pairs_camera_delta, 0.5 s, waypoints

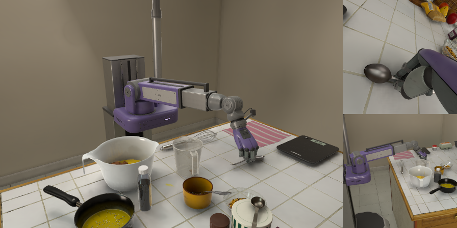R 313 182 1006, 12 87 47, 28 43 -86, 0, tips 15 44 121, 23 53 121, 6 52 121, -9 30 71, -17 31 62. Camera 537, -1 -94 -35

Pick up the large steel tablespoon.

position x=+0 y=-15 z=-5 rotation rx=+0.2 ry=+0.0 rz=+0.0 thumb thumb_x=+0 thumb_y=+3 thumb_z=-1 index index_x=+0 index_y=-2 index_z=-1 middle middle_x=-1 middle_y=+0 middle_z=+1 ring ring_x=+0 ring_y=-1 ring_z=-6 little little_x=+0 little_y=+0 little_z=-5
